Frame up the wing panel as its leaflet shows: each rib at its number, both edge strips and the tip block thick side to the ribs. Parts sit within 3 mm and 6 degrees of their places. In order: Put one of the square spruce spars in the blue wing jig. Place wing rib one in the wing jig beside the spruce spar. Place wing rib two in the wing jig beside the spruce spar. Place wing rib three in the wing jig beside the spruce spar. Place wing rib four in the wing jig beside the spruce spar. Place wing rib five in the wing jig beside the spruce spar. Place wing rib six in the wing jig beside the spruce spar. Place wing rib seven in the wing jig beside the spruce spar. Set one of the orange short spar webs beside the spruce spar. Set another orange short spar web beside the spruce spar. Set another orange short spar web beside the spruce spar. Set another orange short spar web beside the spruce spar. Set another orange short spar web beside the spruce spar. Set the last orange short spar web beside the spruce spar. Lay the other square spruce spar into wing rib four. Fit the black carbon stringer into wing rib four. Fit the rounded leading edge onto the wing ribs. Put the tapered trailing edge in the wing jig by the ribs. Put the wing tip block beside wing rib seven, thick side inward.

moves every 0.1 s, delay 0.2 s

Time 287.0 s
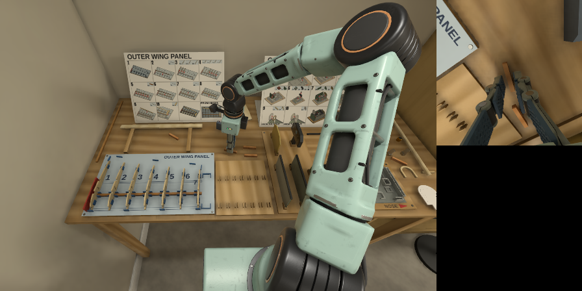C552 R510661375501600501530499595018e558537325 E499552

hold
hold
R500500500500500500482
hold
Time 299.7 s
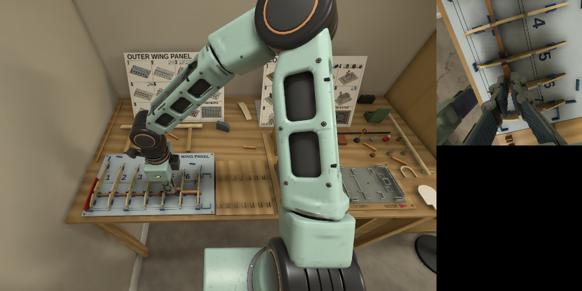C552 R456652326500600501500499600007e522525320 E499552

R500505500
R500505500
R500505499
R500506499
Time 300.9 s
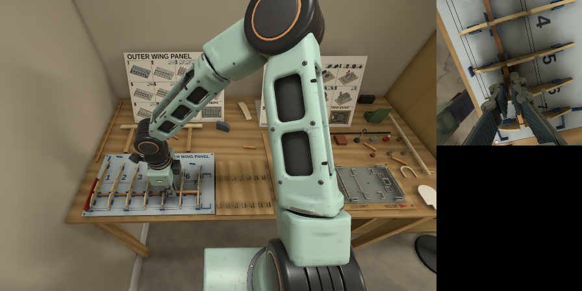C552 R456658326500600501499499600007e520528323 E499552

hold
R500500500
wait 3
R500500500500500500514
R500500500500500500508
hold
hold
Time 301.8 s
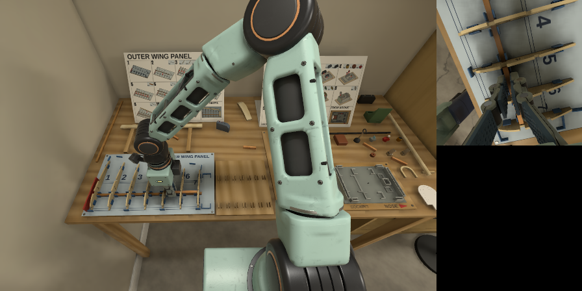C552 R456658326500600501500499600008e519528323 E499552

hold
R500496500
R500491500500500500503
R500485501
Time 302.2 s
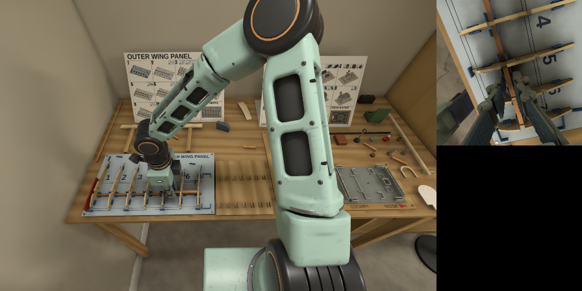C552 R456658326500600501499499600015e519528323 E499552

R498483505500502500500
R494486515500506500500
R490491526500510500500
R485495536500514500500
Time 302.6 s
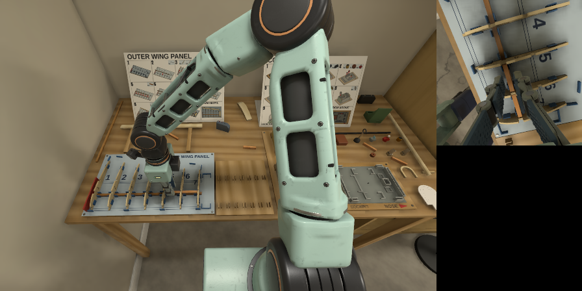C552 R455653327500600501501499600018e521525321 E499552

R482498543500516500500
R481499546500517500500e490520515
R481500547500518500500e488522515
R481500547500519500500e485522513
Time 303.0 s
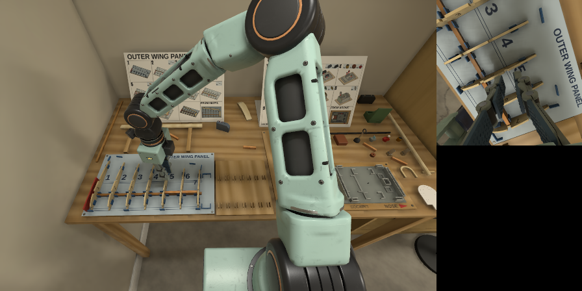C552 R450650341500600501520499598018e519529324 E499552

R482500544501518500500e483521511
R484500539502515501500
R488501531502511501500
R491500521501508500500
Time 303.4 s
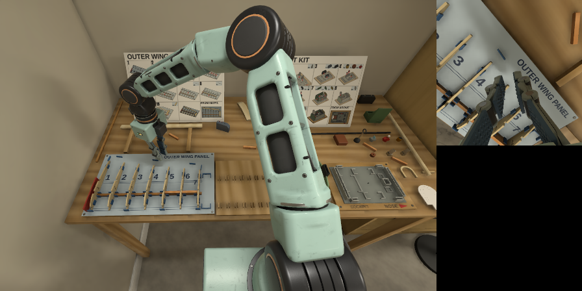C552 R442649362500600499546500589018e513540330 E499552

R495500512501505500500
R497500505
R499500501
hold
